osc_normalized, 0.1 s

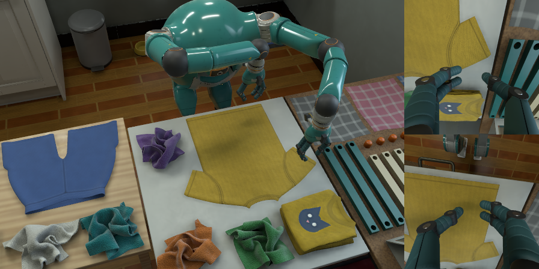R 358 67 899, -1 -1 -100, -17 99 -1, 29, tips 0 -24 145, 12 23 146, -12 23 146. L 668 184 886, 9 0 -100, 1 100 0, 36, tips 0 27 146, 12 -26 147, -12 -26 147. Base. Camera 1294 -433 1993, -58 19 -79, 29 96 2

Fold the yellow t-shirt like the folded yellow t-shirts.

[-0.012, 0.040, -0.045, -0.002, 0.000, 0.008, 0.53, 0.000, 0.000, 0.000, 0.000, 0.000, 0.000, 0.000, 0.000, 0.000, -0.015, 0.008, -0.038, -0.002, 0.008, -0.002, 0.41, 0.000, 0.000, 0.000, 0.000, 0.000, 0.000, 0.000, 0.000, 0.000, 0.000, 0.000, 0.000]
